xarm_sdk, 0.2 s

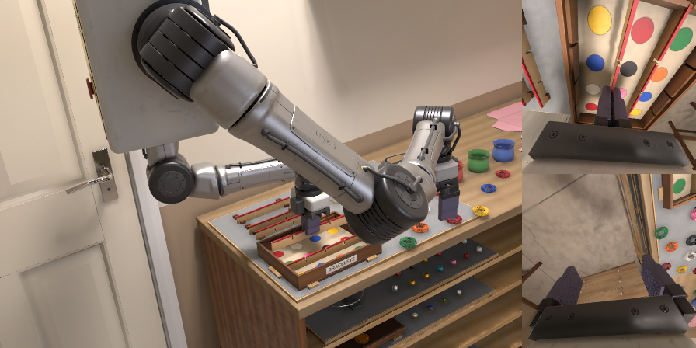R 526 -78 225, 0 0 -100, 0 100 0, 94. L 348 184 74, -4 -1 -100, 21 -98 0, 2. Base. Camera -104 -1057 864, 24 87 -43, 94 -31 -11
right.set_servo_cartesian([526.0, -78.0, 224.9, -180.0, 0.0, -180.0])
right.set_gripper_position(850)
left.set_servo_cartesian([348.2, 184.4, 73.6, 179.8, 2.4, 12.3])
left.set_gripper_position(20)
base.move(0.0, 0.0, 0.0)

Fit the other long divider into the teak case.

right.set_servo_cartesian([526.1, -77.9, 224.9, -180.0, 0.0, -180.0])
left.set_servo_cartesian([348.9, 184.8, 72.6, 180.1, 1.4, 11.8])
left.set_gripper_position(2)
